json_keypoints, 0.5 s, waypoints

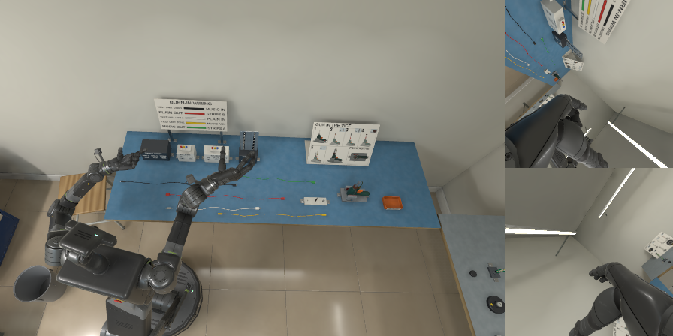R 463 -404 786, 99 -7 14, -11 -96 26, 96, tips 15 -12 123, 21 106 124, 4 106 125, -13 107 122, -28 104 102. L 489 86 554, 24 -56 79, -53 61 59, 71, tips 15 12 123, 15 -104 124, 6 -44 75, -10 -40 66, -22 -39 60. Base. Camera -103 -549 1710, 49 7 -87, 24 -97 5
{"right": {"points": [344.1, -395.4, 769.0, 468.8, -348.4, 771.1, 456.3, -459.8, 800.9], "thumb": [14.9, -12.0, 123.1], "index": [21.1, 105.6, 124.2], "middle": [3.9, 106.3, 125.3], "ring": [-12.6, 106.7, 121.6], "little": [-28.1, 104.4, 102.2]}, "left": {"points": [460.4, 153.5, 459.1, 465.1, 114.4, 581.3, 513.1, 58.6, 527.7], "thumb": [15.1, 12.3, 123.0], "index": [15.3, -103.6, 124.4], "middle": [6.0, -43.8, 74.6], "ring": [-9.7, -40.5, 65.9], "little": [-21.6, -38.7, 59.7]}, "base": [0.0, 0.0, 0.000]}

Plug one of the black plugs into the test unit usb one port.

{"right": {"points": [344.2, -395.7, 769.0, 468.9, -348.8, 771.1, 456.4, -460.2, 800.9]}, "left": {"points": [450.2, 66.3, 405.6, 563.5, 98.4, 456.6, 545.9, 9.9, 469.8], "thumb": [15.0, 11.9, 123.1], "index": [15.2, -105.7, 124.2], "middle": [6.0, -43.8, 74.5], "ring": [-9.8, -40.6, 65.8], "little": [-21.4, -38.7, 59.7]}}
